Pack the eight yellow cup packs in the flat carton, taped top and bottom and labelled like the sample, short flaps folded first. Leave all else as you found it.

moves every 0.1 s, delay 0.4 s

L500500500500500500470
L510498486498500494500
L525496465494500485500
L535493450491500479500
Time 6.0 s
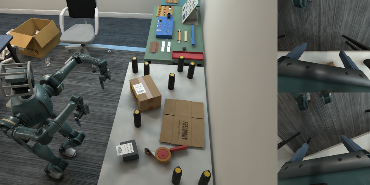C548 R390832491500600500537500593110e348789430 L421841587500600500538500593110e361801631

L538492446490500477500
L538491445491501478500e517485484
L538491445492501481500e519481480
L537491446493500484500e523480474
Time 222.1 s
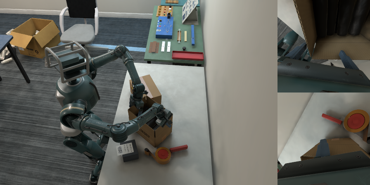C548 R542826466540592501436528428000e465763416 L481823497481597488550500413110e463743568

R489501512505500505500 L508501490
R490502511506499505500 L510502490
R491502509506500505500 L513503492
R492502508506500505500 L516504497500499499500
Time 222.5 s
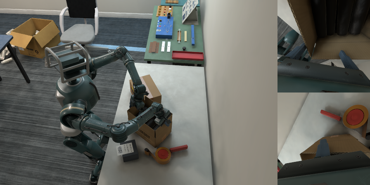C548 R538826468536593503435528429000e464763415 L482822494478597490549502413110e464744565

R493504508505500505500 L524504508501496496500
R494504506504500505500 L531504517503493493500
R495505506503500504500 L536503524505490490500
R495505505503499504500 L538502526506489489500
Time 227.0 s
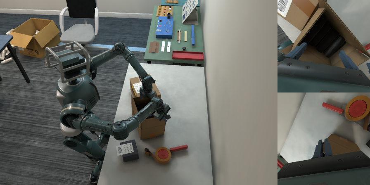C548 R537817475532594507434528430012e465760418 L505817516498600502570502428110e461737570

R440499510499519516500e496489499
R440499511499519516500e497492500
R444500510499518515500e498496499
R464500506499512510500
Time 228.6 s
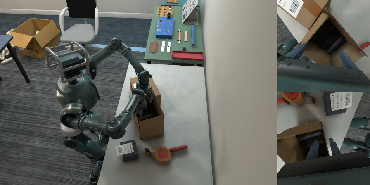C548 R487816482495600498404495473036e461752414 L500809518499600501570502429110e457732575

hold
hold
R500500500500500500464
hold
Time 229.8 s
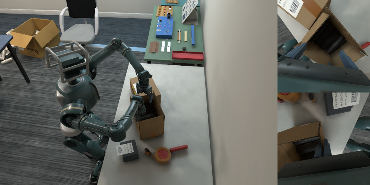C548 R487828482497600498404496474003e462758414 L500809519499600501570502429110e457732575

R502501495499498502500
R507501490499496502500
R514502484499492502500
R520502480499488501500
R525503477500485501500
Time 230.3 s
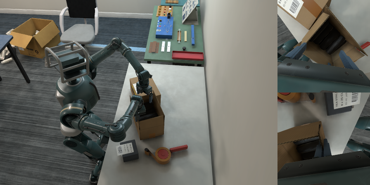C548 R486829482498600499404497474003e462757413 L500809519499600501570502429110e457732575

R528503477500483500500
R529503478500482500500
R529503480500481500500e502503502
R527503483499483501500
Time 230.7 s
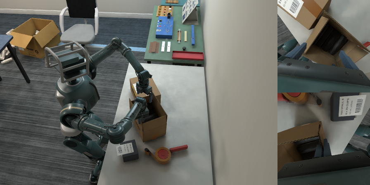C548 R492828475496600498408496460003e461759411 L499809519499600501570501429110e457732575

R523503486499486500500
R514503492500492500500
R506503496
hold
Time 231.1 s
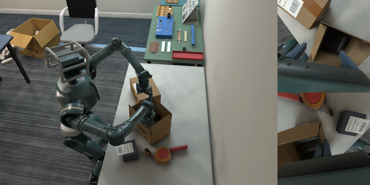C548 R504828467497600497422495437003e461760409 L499809518499600501570501429110e457732575

hold
R501500500500500500500
hold
hold
R500501500
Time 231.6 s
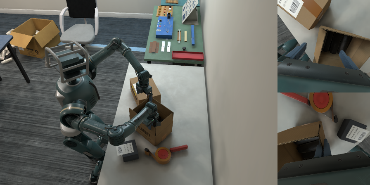C548 R508828465497600497429496430003e461761410 L499809519499600501570501429110e457732575

R500501500500500500521
hold
hold
hold
hold
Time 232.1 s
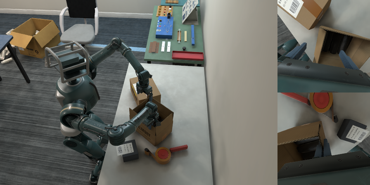C548 R508828465497600497429496430003e461761410 L500809519499600501570502429110e457732575

hold
R500499500
R501486500
R501470500499500500500
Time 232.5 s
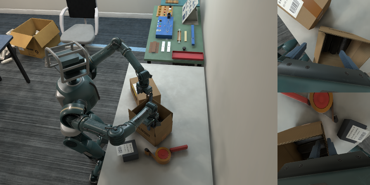C548 R509828465497600497429496430024e461761410 L500809518499600501570502429110e457732575

R502460501499500500503
R503459501500500500476
R516468502500499495500e499485506
R534482503500498487500e502489509
R548495504501498482500e505497510
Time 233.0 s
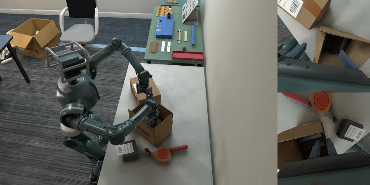C548 R509820465497600496429495430024e461759410 L500809518499600501570502429110e457732575

R555503504501498479500e506504509
R557506504501498477500e507508509
R556506504501498477500e507509509
R539504503501498484500
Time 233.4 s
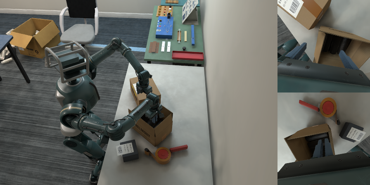C548 R518809466509600496430504429005e461753413 L500809519499600501570502429110e457732575

R517503501
hold
hold
hold
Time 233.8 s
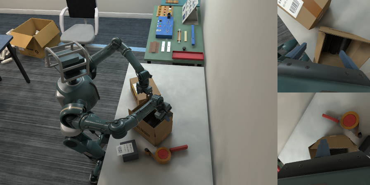C548 R541811467538593499436525427000e464756417 L500809519499600501570502429110e457732575

hold
hold
R500501499
hold
hold
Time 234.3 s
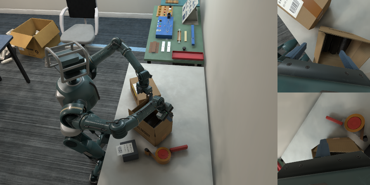C548 R543811468541591499438527427000e464757418 L500809518499600501570502429110e457732575

hold
R503519495 L499513500
R506537490500501500500 L499526499500501500500
R505543491 L500533499
R501532498 L501528498
R490513509502500502500 L505516494
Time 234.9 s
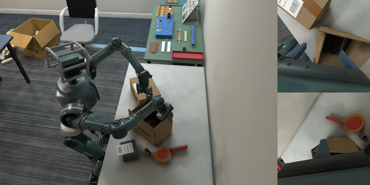C548 R543812467541591499438527427000e464757418 L500809518499600501570502429110e457732575

R481497519505500505500e499495500 L511504487
R478493523509500508500 L516500483
R478499523511500510500 L517502482
R481506520512500512500 L517505483
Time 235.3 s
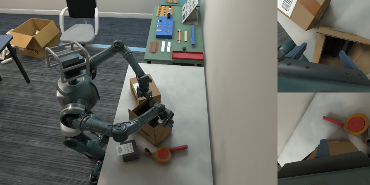C548 R544826465541591499437527427000e465764417 L500820518499600501569502428110e460736574

R484510518512500512500 L515507484
R486514515513500512500 L513508486
R488517514513499512500 L511509488
R490521511513499512500 L509510489
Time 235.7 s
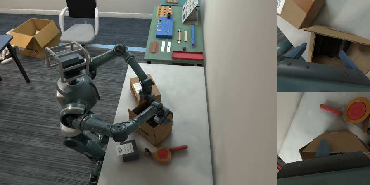C548 R536826473531595509434528430000e465764416 L505822512499600501569502428110e462741567

R492523509512500512500 L508511491
R496521505512500512500 L508515492
R498516502512500511500 L509519491
R500510500508500507500 L508524492
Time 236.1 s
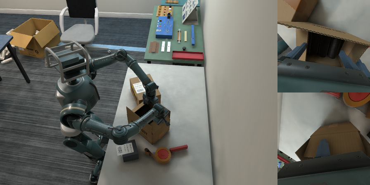C548 R530830479515595526429529436000e465770416 L511825506498600501569502428110e465747560

L506525494
L503524497e504521497
L502521498
L501514500
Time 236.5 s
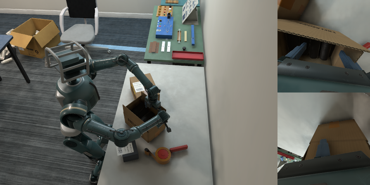C548 R528839481499591542424527440000e466779417 L514831502499600501569502428110e466753555

R500497500500500500520
R501480495e500487497
R502461490500501500500
R500451487501506500500
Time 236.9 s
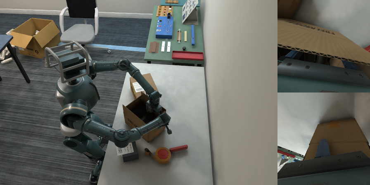C548 R528840481497590544424527441000e466780418 L516841501499600501569501428110e468761552

R492454486503512501500
R481462486506523502500e474481459
R471470486508532502500
R465476486510537502500
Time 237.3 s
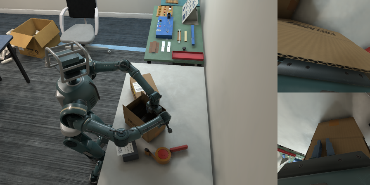C548 R529832479497590545424527441020e466776416 L516842501499600501569501428110e468762552

R464478487510537503500
R460484487510536503500
R456491488509535503500
R453501490509531503500
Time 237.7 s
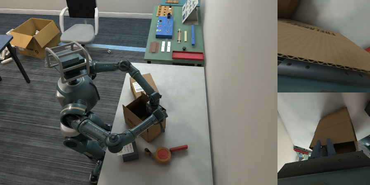C548 R524817474508587549412529463020e456768401 L516843501499600501569501428110e468762552

R456511492507526503500e464503480
R471528495505516502500
R487539499502508501500
R497531500
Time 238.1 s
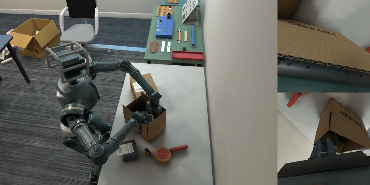C548 R506809468535580549407528523020e437766384 L516842501499600501569501428110e468762552

hold
R500501500
hold
hold
